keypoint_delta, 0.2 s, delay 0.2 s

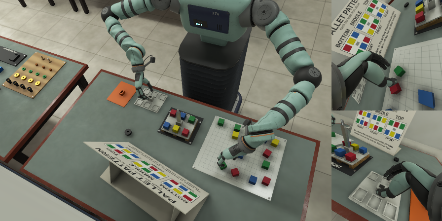R -186 958 748, 44 87 -23, -46 0 -89, 38, tips 13 14 104, 18 65 105, 3 64 105. L 144 937 379, 1 100 -1, 95 -1 33, 38, tips 12 -14 105, 18 -65 106, 3 -65 106. Base. Camera 1008, -9 83 56, 99 11 0

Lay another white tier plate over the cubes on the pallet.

R500500500502500504498500496t500500500 L528522472500501499497500508t500499500i500500500m500501500 B500500500
